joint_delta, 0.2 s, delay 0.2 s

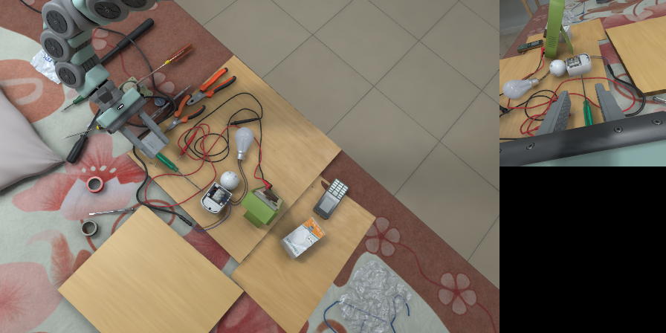R joints 39 20 0 -2 33 -34 29, 480 -68 115, -19 84 -50, 98 22 0, 41. Torso joints 215. Base. Camera 601 297 1013, -29 -19 -94, -77 62 11

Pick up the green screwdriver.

R501514499479496512478500 T472 B500500500
